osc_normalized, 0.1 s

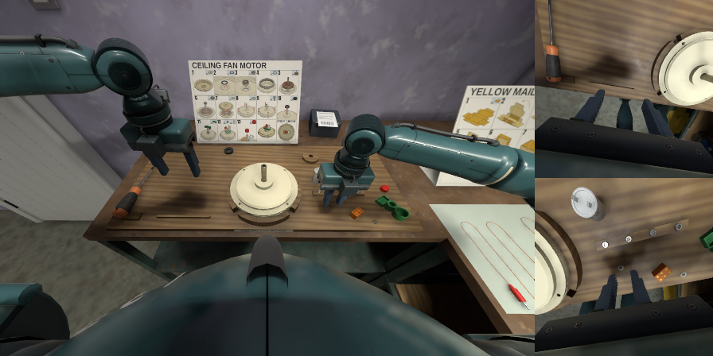R 387 -179 62, 0 0 -100, -1 -100 0, 25. L 395 201 171, 1 0 -100, -7 -100 0, 66. Base. Head 0 48. Camera 108 0 464, 67 0 -74, 0 -100 0

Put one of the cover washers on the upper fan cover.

[-0.001, 0.005, -0.024, -0.002, -0.005, -0.001, 0.55, -0.035, 0.135, 0.005, 0.000, 0.000, 0.000, -0.20, 0.000, 0.000, 0.000, 0.000, 0.000]
